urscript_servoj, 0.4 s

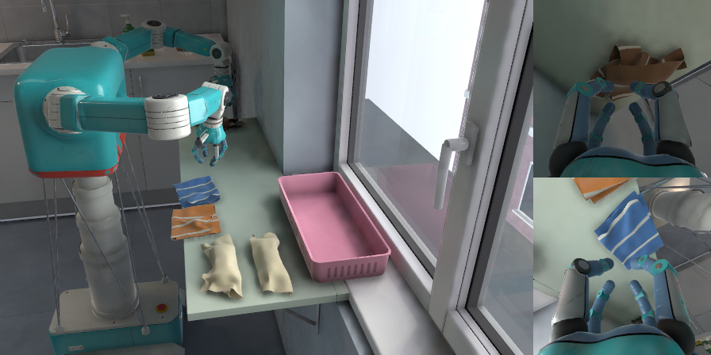R joints 88 60 -81 115 104 -72 -40, 392 -153 133, -11 20 -97, -33 92 23, 36, tips 0 -25 123, 25 0 123, 0 25 123, -25 0 123. L joints 71 79 -73 96 -85 79 -138, 472 418 102, 0 -1 -100, -98 -18 1, 34, tips 0 24 123, 24 0 123, 0 -24 123, -24 0 123. Torso joints 383. Base. Camera 376 -1494 768, 12 88 -47, 99 -14 -1
servoj([1.5296, 1.0385, -1.4060, 2.0038, 1.8205, -1.2533, -0.6931]) # right
rq_move(182) # right
set_thumb([0.000, -0.025, 0.123]) # right
set_index([0.025, 0.000, 0.123]) # right
set_middle([0.000, 0.025, 0.123]) # right
set_ring([-0.025, 0.000, 0.123]) # right
servoj([1.2406, 1.3857, -1.2783, 1.6691, -1.4783, 1.3801, -2.4111]) # left
rq_move(187) # left
set_thumb([0.000, 0.024, 0.123]) # left
set_index([0.024, 0.000, 0.123]) # left
set_middle([0.000, -0.024, 0.123]) # left
set_ring([-0.024, 0.000, 0.123]) # left
set_torso([0.383])
set_base([0.000, 0.000, 0.0000])

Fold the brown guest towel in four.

rq_move(183) # right
set_thumb([0.000, -0.024, 0.123]) # right
set_ring([-0.024, 0.000, 0.123]) # right
servoj([1.2139, 1.3551, -1.3298, 1.6529, -1.5065, 1.3067, -2.4065]) # left
rq_move(186) # left
set_base([0.000, 0.000, 0.0001])
